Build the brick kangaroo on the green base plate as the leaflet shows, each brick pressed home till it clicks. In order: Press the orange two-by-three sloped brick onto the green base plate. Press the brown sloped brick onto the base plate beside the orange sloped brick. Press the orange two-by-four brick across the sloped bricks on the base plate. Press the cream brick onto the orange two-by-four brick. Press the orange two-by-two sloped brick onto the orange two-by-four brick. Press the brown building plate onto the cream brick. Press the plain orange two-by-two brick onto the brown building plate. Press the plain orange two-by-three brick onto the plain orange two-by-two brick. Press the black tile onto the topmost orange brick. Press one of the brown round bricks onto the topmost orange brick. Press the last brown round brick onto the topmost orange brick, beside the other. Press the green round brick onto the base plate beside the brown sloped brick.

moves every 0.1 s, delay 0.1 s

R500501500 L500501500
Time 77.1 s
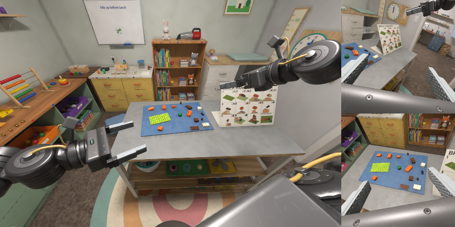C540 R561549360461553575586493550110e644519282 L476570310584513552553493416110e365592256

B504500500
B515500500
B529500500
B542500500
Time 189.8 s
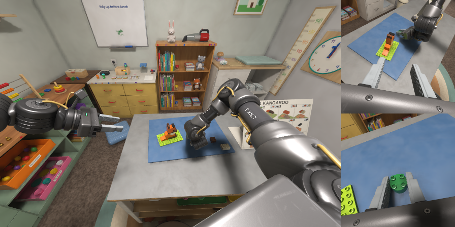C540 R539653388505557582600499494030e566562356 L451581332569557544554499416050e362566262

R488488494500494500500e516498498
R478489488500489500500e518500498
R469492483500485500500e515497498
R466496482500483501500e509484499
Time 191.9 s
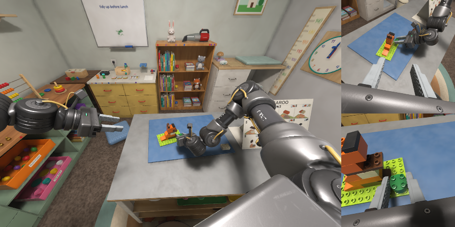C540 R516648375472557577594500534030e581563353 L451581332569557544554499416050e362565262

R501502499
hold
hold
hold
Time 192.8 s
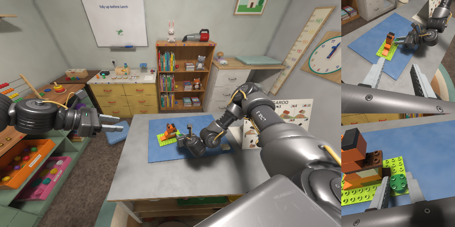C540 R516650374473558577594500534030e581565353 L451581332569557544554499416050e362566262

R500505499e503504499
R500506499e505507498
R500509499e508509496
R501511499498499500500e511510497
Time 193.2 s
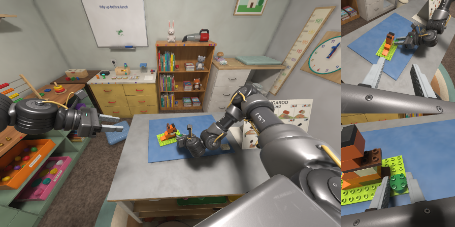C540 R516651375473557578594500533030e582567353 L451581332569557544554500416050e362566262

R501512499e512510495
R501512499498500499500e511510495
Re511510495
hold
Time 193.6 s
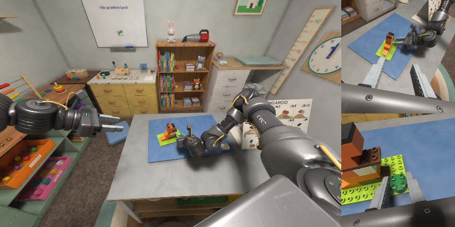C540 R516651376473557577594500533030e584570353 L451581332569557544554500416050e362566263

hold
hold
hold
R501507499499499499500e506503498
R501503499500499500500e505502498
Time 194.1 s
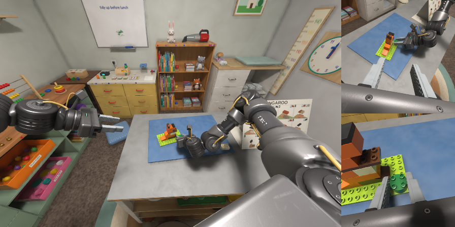C540 R516652375473557577594500533030e585571352 L451581332569557544554500416050e362566263

R500502499e505502498
Re507504497
hold
R501502499500500500510
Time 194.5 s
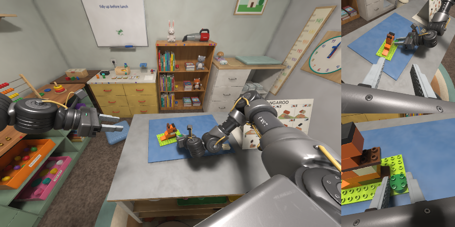C540 R516651375472557577594500534030e587573351 L451581332569557544554499416050e362565262

hold
hold
hold
hold
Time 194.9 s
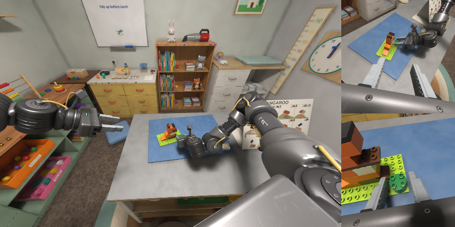C540 R516651374472557577594500534040e587573350 L451581332569557544554499416050e362565262

Re512509494
Re521520488
Re524525485
R500501500e522525484
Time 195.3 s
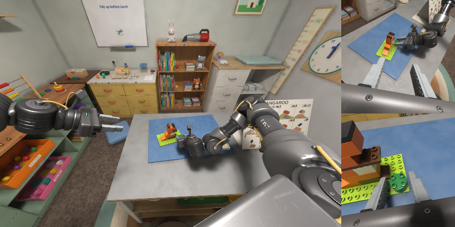C540 R516652374473557577594500534040e591577348 L451581332569557544554499416050e362566262

Re520525483
Re518524483
Re516524482
Re517530478
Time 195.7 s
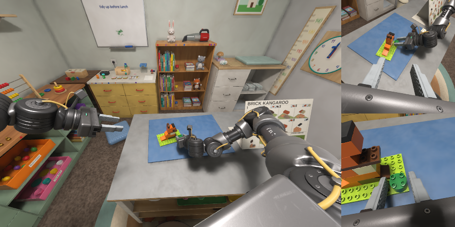C540 R516651374473558577594500534040e598587343 L451581332569557544554499416050e362565262

Re521541470
Re517533473
Re510524480
Re509530475
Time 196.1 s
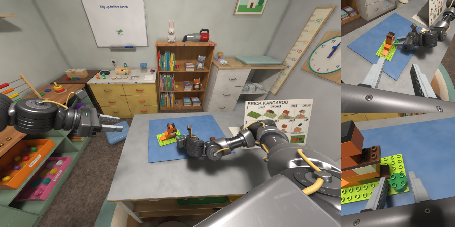C540 R516651374472557577594500534040e603598335 L451581332569557544554499416050e361566262

Re508529474
Re504524478
Re503531472
Re502531471
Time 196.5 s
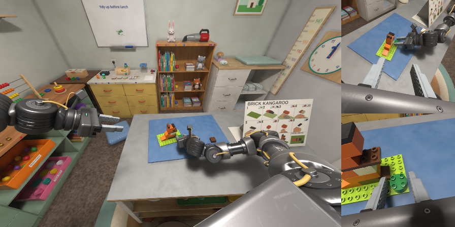C540 R516651374472557577594500534040e605609326 L451581332569557544554499416050e362566262

Re498526475
Re496527473
R501496500e496521478
R501484499e499508491
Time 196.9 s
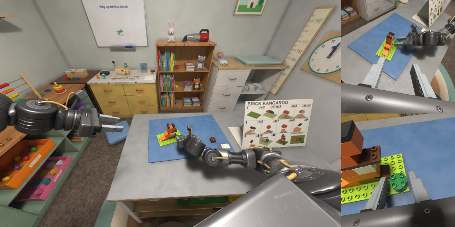C540 R516652374472557577594500534040e605621314 L451581332569557544554499416050e362566262

R501470496500500500500e503497502
R502460491e500502498
R504456486500500500520e490517486
R507455479e492512491
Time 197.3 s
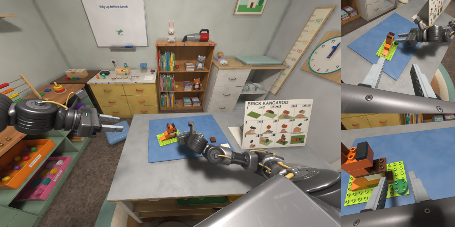C540 R517640373472557577594500534040e605623311 L451581332569557544554499416050e362566262

R509456476e499498504
R508468479e503492509
R501484484501499500500e490511492
R500494489e463544460
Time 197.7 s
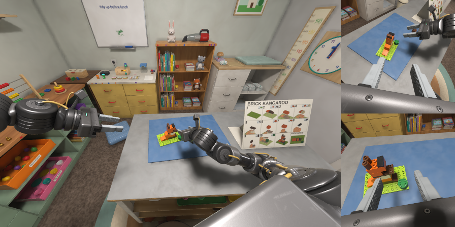C540 R520623364472557577594500534060e604625310 L451581332569557544554499416050e362566262

R500497493e435561439
R503502496500501500500e421554435
R504504499500502499500e442530457
Re473510483
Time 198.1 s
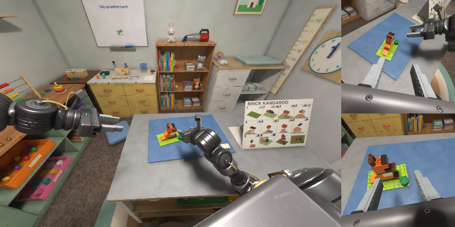C540 R520621361471557577594500535060e583645289 L451581332569557544554499416050e362566262

hold
hold
hold
hold
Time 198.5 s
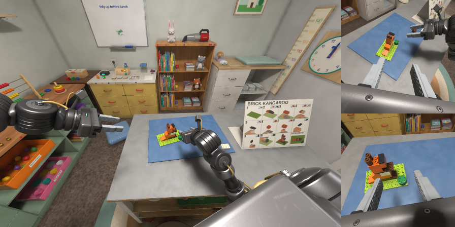C540 R521622361473557577594499534060e577648283 L451581332569557544554499416050e361566262

hold
R500502500
hold
hold
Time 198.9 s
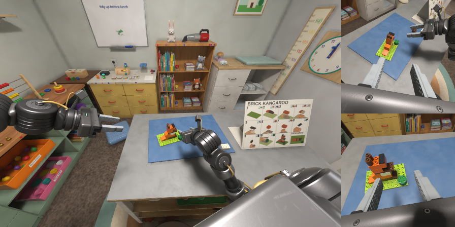C540 R521622361473557577594499534060e577648283 L451581332569557544554499416050e362566262

hold
hold
hold
hold
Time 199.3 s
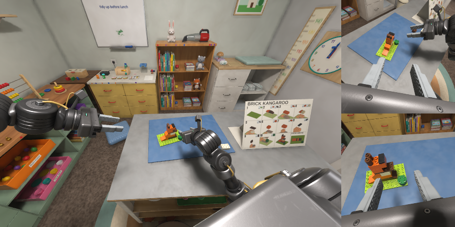C540 R521622361473557577594499534060e577648283 L451581332569557544554499416050e362566262

hold
hold
hold
hold
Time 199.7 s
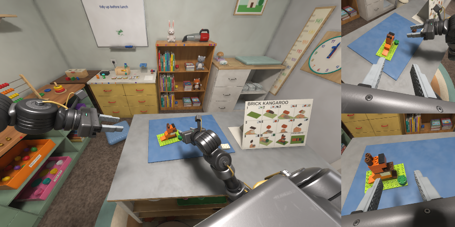C540 R521622361473557577594499534060e577648283 L451581332569557544554499416050e362566262

done
